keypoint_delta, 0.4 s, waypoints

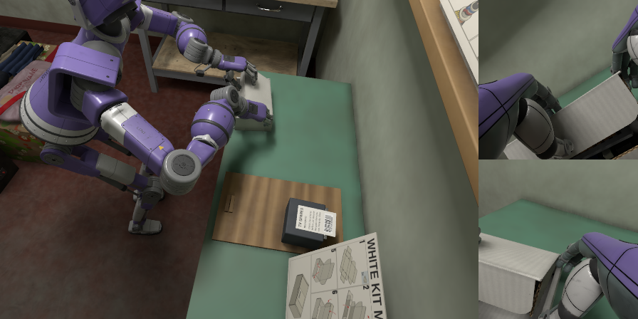R 96 831 790, 0 90 43, 100 2 -3, 72, tips 15 3 124, 21 90 126, 4 90 125, -13 92 122. L 66 788 915, 45 89 0, -89 45 0, 41, tips 15 -20 125, 21 -76 125, 4 -76 126, -13 -76 121. Base. Camera 1674, 4 81 58, 100 -5 0

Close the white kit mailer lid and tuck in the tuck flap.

R499509502505500500496500500t500502500i500501500m500499500r500500500 L480530501533489499518481499t500500499i500500500m500501499r500500500 B500500500
